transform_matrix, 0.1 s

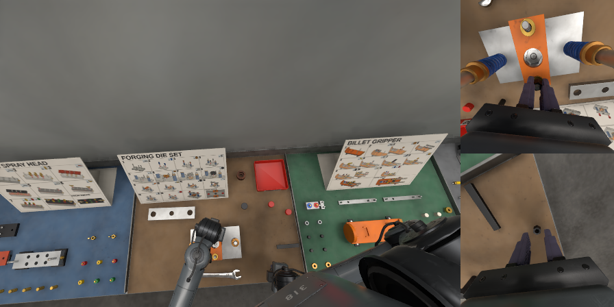R -9 -112 52, 0 0 -100, -82 57 0, 30. L 246 31 94, 0 0 -100, 70 72 0, 16. Base. Head -29 69. Camera 209 -27 996, 32 -17 -93, -48 -88 0
right matrix: -0.572 -0.821 0.000 -0.009 -0.821 0.572 -0.001 -0.112 0.001 -0.001 -1.000 0.052; gripper: 0.030
left matrix: -0.717 0.697 -0.002 0.246 0.697 0.717 0.000 0.031 0.001 -0.001 -1.000 0.094; gripper: 0.016
base: 0.000 0.000 0.000
head: -0.500 1.198

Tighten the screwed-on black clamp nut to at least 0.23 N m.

right matrix: -0.572 -0.821 0.000 -0.010 -0.821 0.572 -0.001 -0.112 0.001 -0.001 -1.000 0.052
left matrix: -0.305 0.952 -0.002 0.246 0.952 0.305 0.001 0.031 0.001 -0.001 -1.000 0.094; gripper: 0.000
